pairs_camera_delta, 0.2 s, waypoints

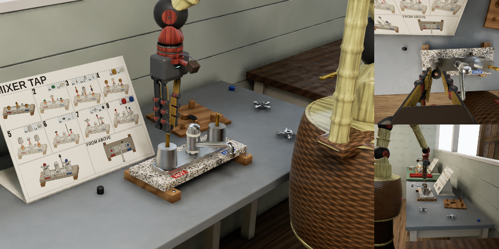R -48 -10 1585, -3 91 40, 67 -28 69, 27. Base. Camera 810, 4 -92 -40

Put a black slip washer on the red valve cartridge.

position x=-1 y=+6 z=+3 rotation rx=-0.1 ry=+0.0 rz=+0.3 grip=-27 | base forward=+0 left=+0 turn_left=+0.0
